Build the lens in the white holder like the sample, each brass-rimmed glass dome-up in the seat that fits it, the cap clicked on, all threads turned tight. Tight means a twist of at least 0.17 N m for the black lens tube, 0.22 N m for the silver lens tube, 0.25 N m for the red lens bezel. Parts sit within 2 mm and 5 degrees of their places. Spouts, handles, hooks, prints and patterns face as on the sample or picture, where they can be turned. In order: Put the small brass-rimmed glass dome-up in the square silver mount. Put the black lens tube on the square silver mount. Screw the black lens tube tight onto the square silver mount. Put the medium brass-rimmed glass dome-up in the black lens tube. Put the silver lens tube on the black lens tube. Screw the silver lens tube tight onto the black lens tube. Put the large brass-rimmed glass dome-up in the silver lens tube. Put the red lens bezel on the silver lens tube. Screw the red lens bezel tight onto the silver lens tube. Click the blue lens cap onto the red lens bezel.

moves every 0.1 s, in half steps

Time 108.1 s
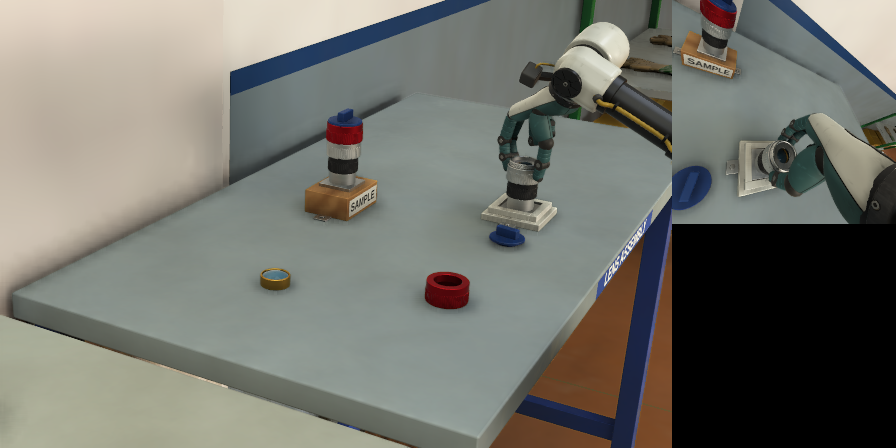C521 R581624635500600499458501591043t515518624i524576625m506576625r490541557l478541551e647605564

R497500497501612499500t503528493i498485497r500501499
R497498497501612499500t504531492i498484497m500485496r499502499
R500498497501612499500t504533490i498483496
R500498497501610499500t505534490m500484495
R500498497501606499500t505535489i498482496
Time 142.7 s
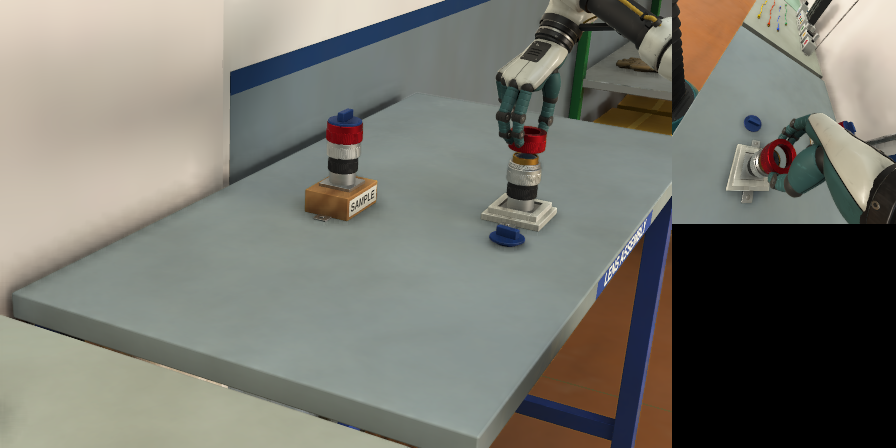C521 R581611636500600500426500433047t516516624i524579625m506578625r490543556l478541551e637574588

R502514496
R502514496
R502512496
R502512496
R502510496
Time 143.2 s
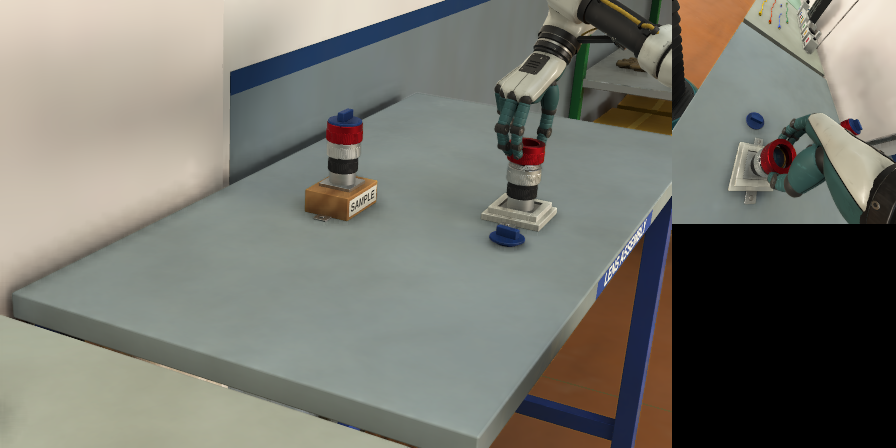C521 R581616636500600500426500433047t516516624i524579625m506578625r490543556l478541551e637575587

R500508497
R500504497
hold
R502500496
hold
hold
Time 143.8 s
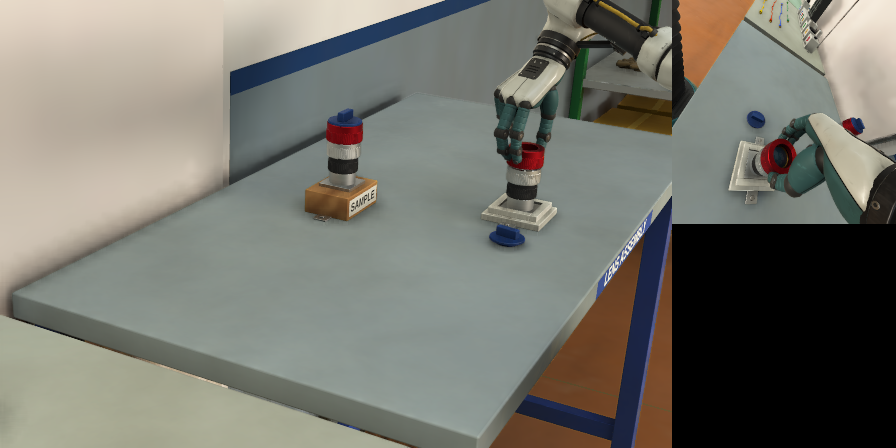C521 R581617636500600500426500433047t516516624i524579625m506578625r490543556l478541551e637575587

R502500496500522500500t502534491i498482497m499483496
R503500497500548500500t503542486i498478495m499480494
R503500497500572500500t503543485i498477495m499479494
R503500497500586500500t503542486
R502500496500596500500t503540487i497478495m500480494
